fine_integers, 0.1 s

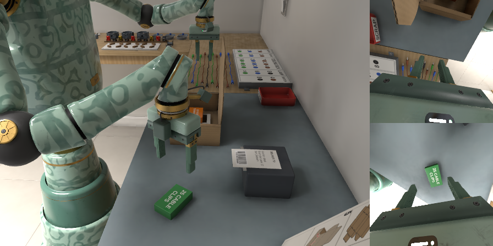R 426 -282 121, 1 0 -100, 83 -56 1, 78. L 466 305 173, 0 0 -100, -100 -1 0, 36. Base. Camera 506 -801 518, -9 86 -50, 100 10 -2
42650,-28159,12076,27745,14640,120,7838,46617,30510,17302,22273,-22141,-37,3609,0,0,0

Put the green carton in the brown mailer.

42444,-30375,10241,27283,15360,107,7838,46628,30515,17263,22273,-22138,-45,3609,-3,9,2
